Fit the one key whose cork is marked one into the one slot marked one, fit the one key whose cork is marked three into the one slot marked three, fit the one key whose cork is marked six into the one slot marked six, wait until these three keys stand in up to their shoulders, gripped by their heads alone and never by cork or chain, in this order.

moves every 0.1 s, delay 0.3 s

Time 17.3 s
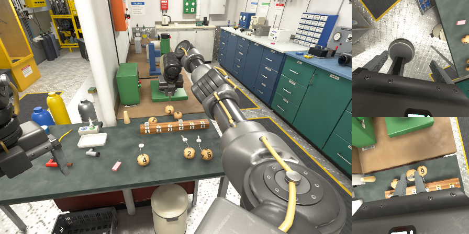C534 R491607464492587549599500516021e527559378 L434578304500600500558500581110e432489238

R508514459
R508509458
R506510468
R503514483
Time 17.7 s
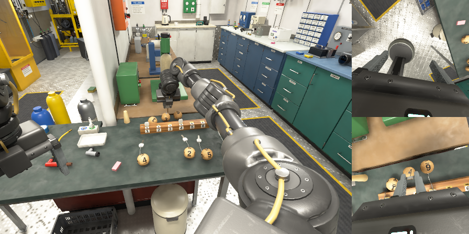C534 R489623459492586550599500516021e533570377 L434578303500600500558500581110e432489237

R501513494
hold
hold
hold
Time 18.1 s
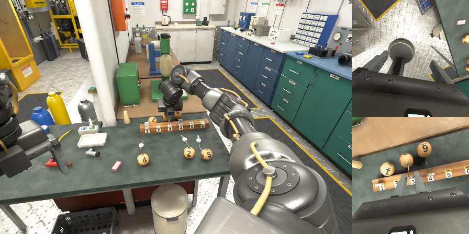C534 R491627447492586550599500516021e544577376 L434578304500600500558500581110e432489238

hold
hold
hold
hold
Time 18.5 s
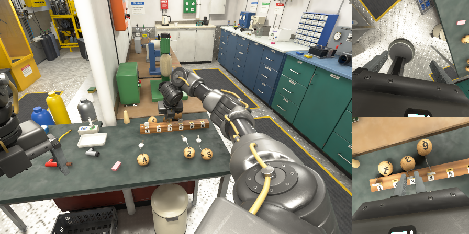C534 R492629447492587549599500516021e544578375 L434578303500600500558500581110e432489237

R500501500
R500502500
R500504499
R500505500
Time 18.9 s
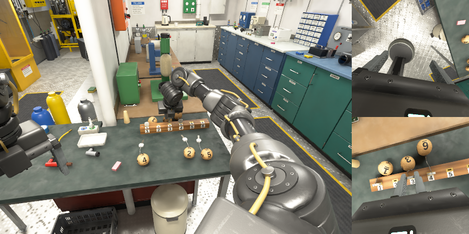C534 R492629447492587549599500516021e544578375 L434578303500600500558500581110e432489237

R500506500
R500506500
R500506499
R500506499
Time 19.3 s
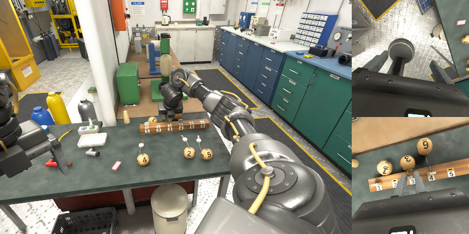C534 R492630447492587549599500516021e544579375 L434578303500600500558500581110e432489237

R500506500
R500505500
R500505500
R500506500
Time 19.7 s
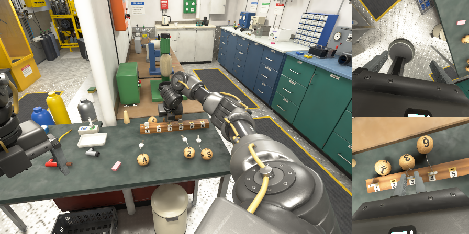C534 R492633447492587549599500516021e545580375 L434578303500600500558500581110e432489237

R500507500
R500506500
hold
hold
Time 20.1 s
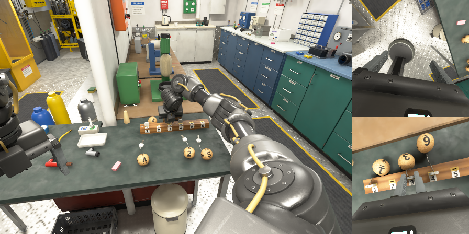C534 R492635447492587549599500516021e545581375 L434578303500600500558500581110e432489237

hold
R500501500500500500519
hold
hold
hold
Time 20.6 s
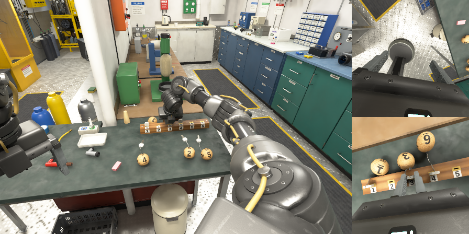C534 R492637447492587549599500516021e545582375 L434578303500600500558500581110e432489237

R500497499
R500492499
R500486500
R501478500
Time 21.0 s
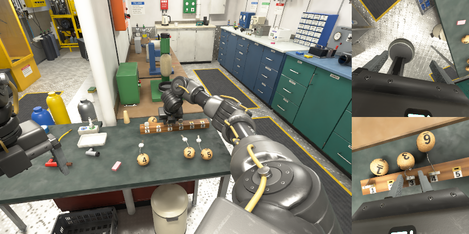C534 R492637447492587549599500516040e545582374 L434578303500600500558500581110e432489237

R507474501
R520478503
R531486504
R534497504
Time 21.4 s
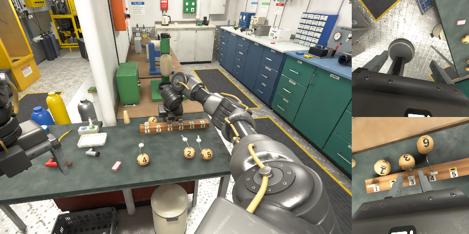C534 R492632447492586549599500516040e545580375 L434578303500600500558500581110e432489237

R527505504
R515510502
R505511501
hold
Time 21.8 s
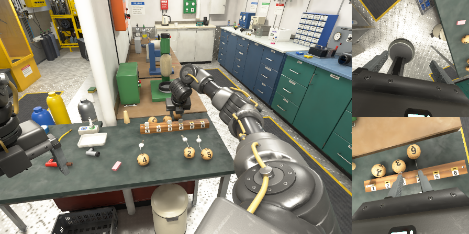C534 R502626449492586550599500516040e552576375 L434578303500600500558500581110e432489237

R499502499
R500500499
hold
R500500500
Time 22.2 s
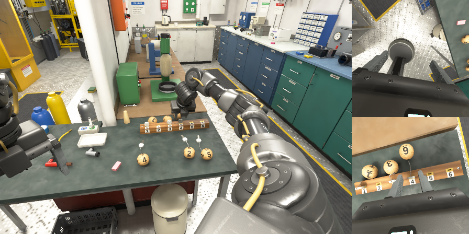C534 R506629449492587549599500516040e556577374 L434578303500600500558500581110e432489237

R499503500
R499507500
R500511499
R500513499
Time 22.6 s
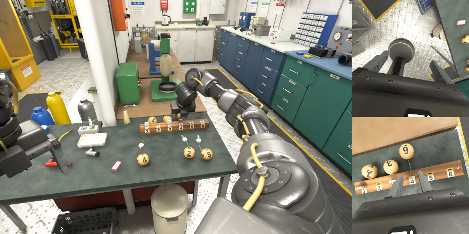C534 R506630449492587549599500516040e556577374 L434578303500600500558500581110e432489237

R500513500
R500511500
R500505500
hold
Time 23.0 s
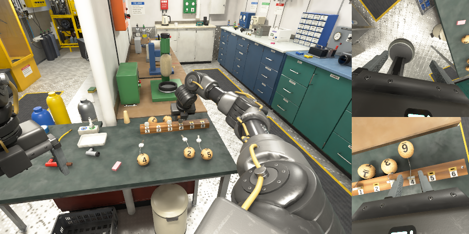C534 R506634449492587549599500516040e556578373 L434578303500600500558500581110e432489237

hold
R500500499500500500460
hold
R500500500
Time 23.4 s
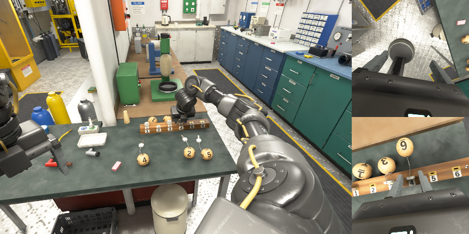C534 R506637449492587549599500516040e556580373 L434578303500600500558500581110e432489237

hold
hold
hold
R500498500
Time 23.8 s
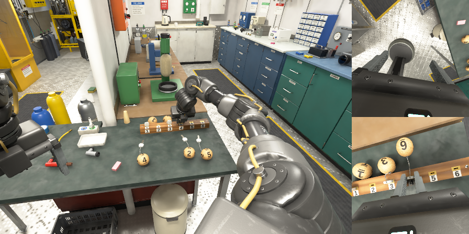C534 R506637449492587549599500516021e556580373 L434578303500600500558500581110e432489237

R500494500
R500489500
R500484500
R500481500
R500480499
R501480500
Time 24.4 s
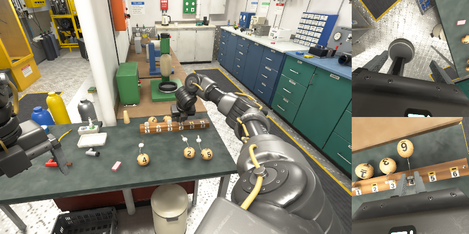C534 R506634449492587549599500516021e556579373 L434578303500600500558500581110e432489237

R506481501
R514484502
R524491503
R531498504
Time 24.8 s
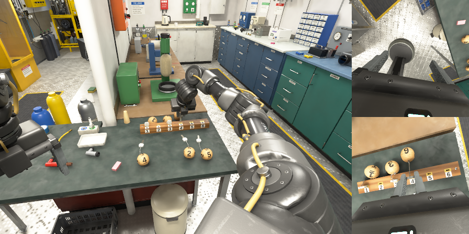C534 R507626449492587549599500516021e556576374 L434578303500600500558500581110e432489237

R534501505
R534501505
R534501505
R533502505
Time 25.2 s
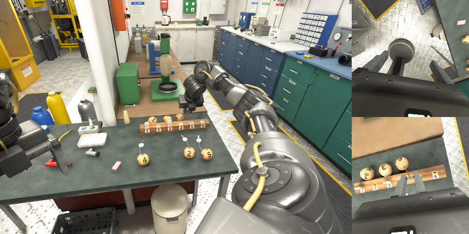C534 R517623451492587549599500516021e561573373 L434578303500600500558500581110e432489237

R529505504
R522509503
R512513501
R504513500
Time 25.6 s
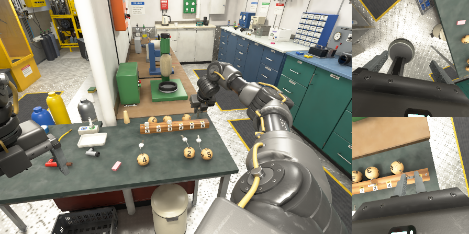C534 R531624453492587549599500516021e571570371 L434578303500600500558500581110e432489237

hold
hold
hold
hold
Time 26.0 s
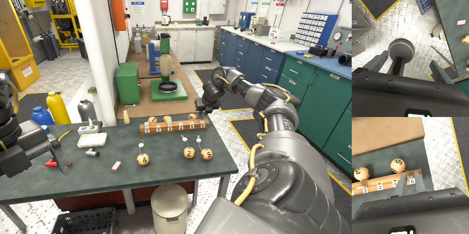C534 R535629454492587549599500516021e574569369 L434578303500600500558500581110e432489237

hold
hold
R500501500
R500502500
R500503500
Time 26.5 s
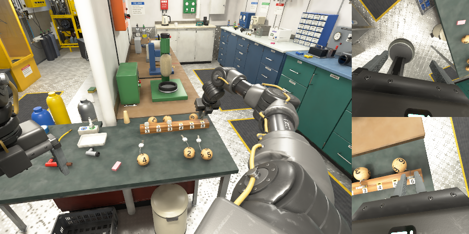C534 R535629454492587549599500516021e574569369 L434578303500600500558500581110e432489237

R500505500
R500506499
R500506499
R500505500
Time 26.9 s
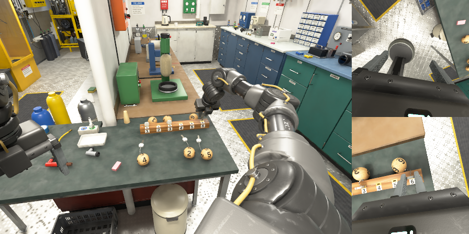C534 R535630454492587549599500516021e574569369 L434578303500600500558500581110e432489237

R500505500
R500506500
R500506499
R500506499
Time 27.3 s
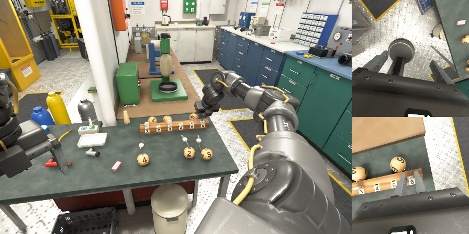C534 R535632454492587549599500516021e574570369 L434578303500600500558500581110e432489237

R500505500
R500506500
R500506500
hold
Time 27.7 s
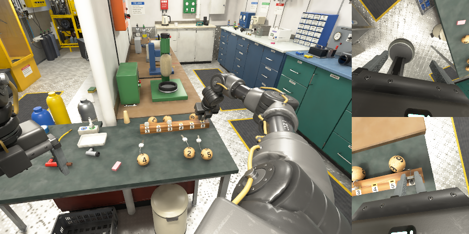C534 R535635454492587549599500516021e575571369 L434578303500600500558500581110e432489237

hold
R500501500500500500519
hold
hold
hold
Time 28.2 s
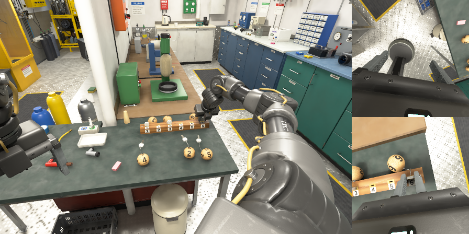C534 R535637454492586550599500516021e574572369 L434578303500600500558500581110e432489237

hold
hold
R500499499
R500494499
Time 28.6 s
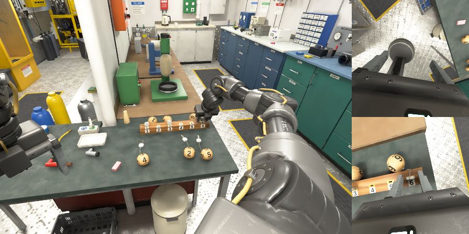C534 R535637454492587549599500516040e574572369 L434578303500600500558500581110e432489237

R500488500
R500478500
R500471498
R501463492
R502460485
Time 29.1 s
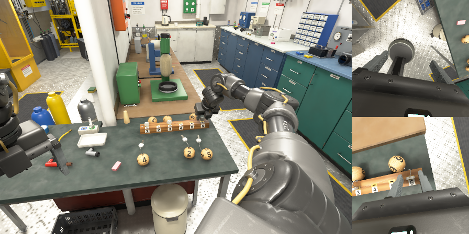C534 R535635454492586550599500516040e575571369 L434578303500600500558500581110e432489237

R503461481
R503467481
R502476484
R501484489
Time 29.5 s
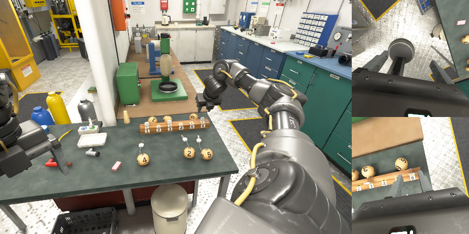C534 R536619450492586550599500516040e577565368 L434578303500600500558500581110e432489237

R501491494
hold
hold
hold
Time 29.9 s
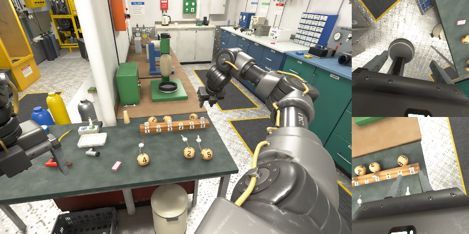C534 R536610445492586550599500516040e581560367 L434578303500600500558500581110e432489237

hold
hold
hold
hold
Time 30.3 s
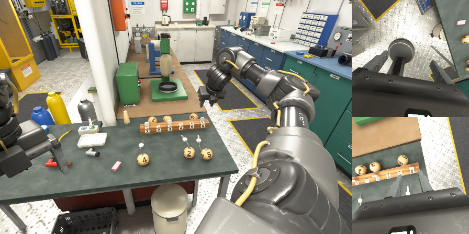C534 R537609444492586550599500516040e582559366 L434578303500600500558500581110e432489237

hold
hold
hold
hold
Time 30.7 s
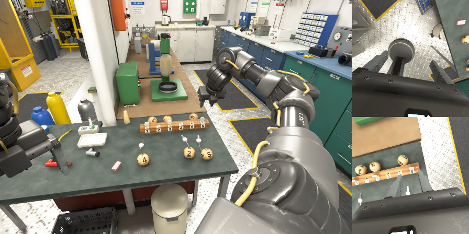C534 R537609444492586550599500516040e582559366 L434578303500600500558500581110e432489237

hold
hold
hold
hold
